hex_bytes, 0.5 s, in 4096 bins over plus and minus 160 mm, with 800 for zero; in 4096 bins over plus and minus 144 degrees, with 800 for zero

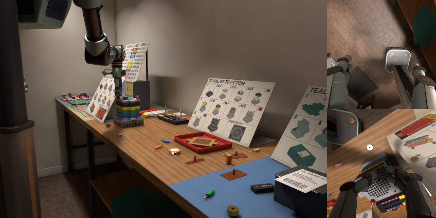R -257 172 1425, 0 100 0, -9 0 100, 17, tips 0 -17 145, 12 17 146, -12 17 146. L -759 129 1278, 0 100 0, 99 0 -14, 126, tips 0 75 145, 12 -74 147, -12 -74 147. Base. Camera 350, 0 18 98, 100 0 0

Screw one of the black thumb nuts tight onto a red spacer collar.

81D811801800801B66FBE800800800800800800800800800800800800800800800000800800800800800800800800800800800800
